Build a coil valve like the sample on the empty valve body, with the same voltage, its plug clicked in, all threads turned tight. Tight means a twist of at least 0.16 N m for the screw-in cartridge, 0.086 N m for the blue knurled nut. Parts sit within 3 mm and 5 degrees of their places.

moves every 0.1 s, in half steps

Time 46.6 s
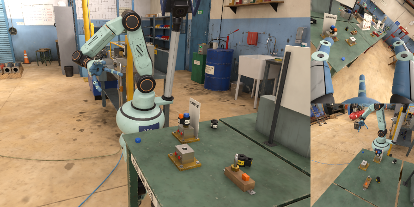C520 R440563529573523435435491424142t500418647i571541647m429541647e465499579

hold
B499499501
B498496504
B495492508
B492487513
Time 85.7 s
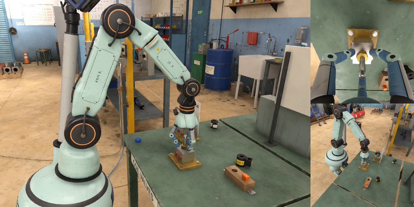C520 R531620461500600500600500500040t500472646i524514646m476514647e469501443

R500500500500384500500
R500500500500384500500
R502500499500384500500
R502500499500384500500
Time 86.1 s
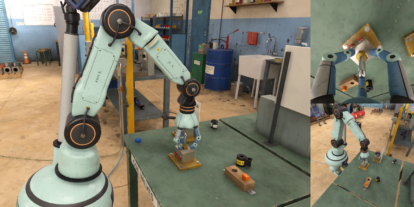C520 R532620460500600500564500577040t500472646i524514646m476514647e469501443

R500500500500384500500
R500500500500384500500
R500500500500384500500
R500500500500386500500
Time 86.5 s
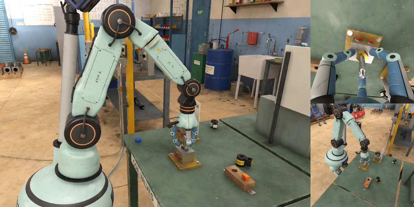C520 R532620460500600500482500598040t500472646i524514646m476514647e469501443

R500500500500384500500
R500500500500388500500
R500500500500408500500
R500500500500434500500
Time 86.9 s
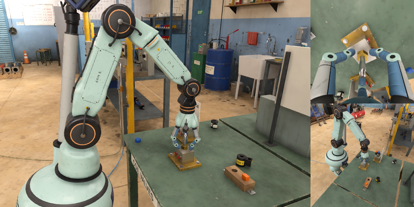C520 R532620460500600500420500559040t500472646i524514646m476514647e469501443

R500500500500464500500
hold
hold
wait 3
R500502500
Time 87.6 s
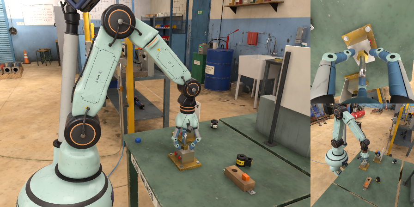C520 R532620460500600500414500551040t500472646i524514646m476514647e469501443

hold
hold
hold
R500500500500502500500t500510500i491495500m504498500
R500500500500506500500
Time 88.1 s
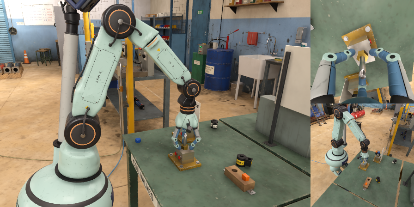C520 R532621460500600500415500552038t500474646i523514647m477514647e469501443

R500500500500510500500t500505500i496497500m504498500
R500500500500516500500i499499500m504497500
R500500500500532500500m504497500
R500500500500552500500t500501500m502499500
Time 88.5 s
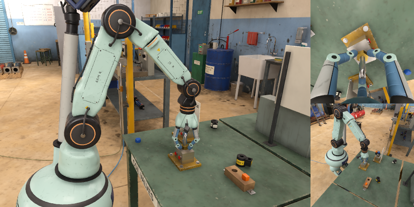C520 R532621460500600500423500564028t500478647i519511647m481511647e469501443

R500500500500578500500t500508497i489495495m508495496
R500500500500602500500t500514494i482491491m515491492
R500500500500612500500t500516492i479489488m518489489
R500500500500612500500t500516492i479488488m519489489
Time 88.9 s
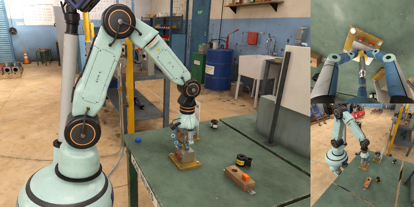C520 R531621460500600500483500599024t500481646i517510646m482510646e469501443

R500498500500612500500t500517492i479487487m521489488
R501498502500614500500t500518491i478487486m521489487
R501498502500614500500
R500498500500614500500
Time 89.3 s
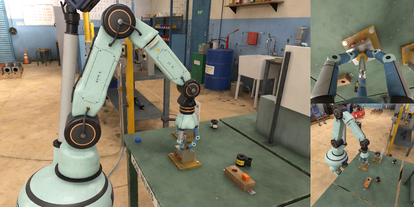C520 R531621460500600500563500578023t500481646i516510646m483509646e469501443

R500498500500614500500i479487487
R500498500500614500500
R500498500500614500500
R500498500500614500500
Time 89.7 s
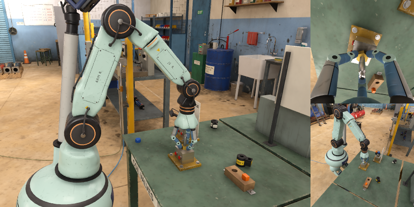C520 R531621460500600500600500503023t500481646i516510646m483509646e469501443

R500498500500614500500
R500498500500612500500
R500498500500614500500
R500498500500614500500
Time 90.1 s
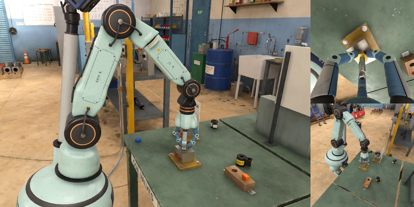C520 R531621460500600500567500426023t500481646i516510646m483509646e469501443

R500498500500614500500
R500498500500614500500
R500498500500614500500
R500498500500614500500
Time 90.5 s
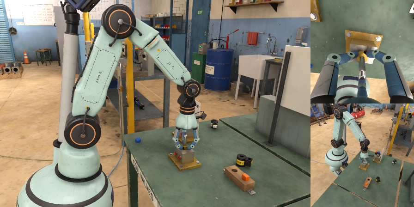C520 R531621460500600500499500400023t500481646i516510646m483509646e469501443

R500498500500614500500
R500498500500608500500i480486487m522490487
R500498500500590500500
R500498500500566500500
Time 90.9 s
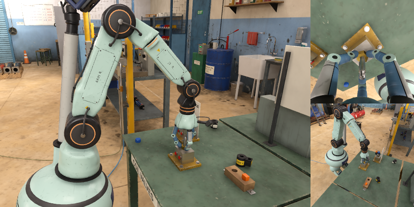C520 R532621460500600500426501433023t500481646i517510646m483510646e469501443

R500498500500534500500
R500498500500512500500t500512495i486489492m515493492
hold
hold
